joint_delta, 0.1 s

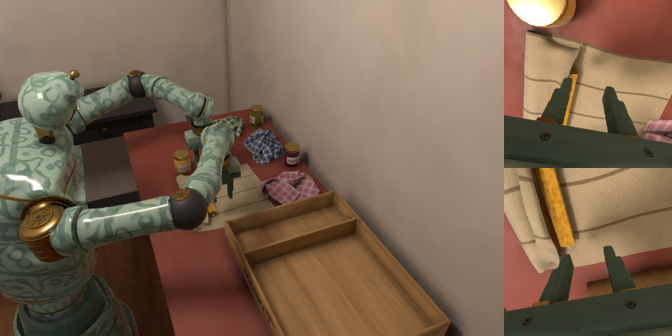R joints 116 22 -95 87 -116 109 -60, 559 -85 80, 1 -1 -100, 100 0 1, 40. L joints 116 25 -95 89 135 -109 8, 559 102 83, 0 0 -100, 100 -1 0, 40. Torso joints 196. Base. Camera 308 -1020 906, 28 75 -60, 93 -35 -1

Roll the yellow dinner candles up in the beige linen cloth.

R500507505530499502522493 L505508497532500507520493 B500500500
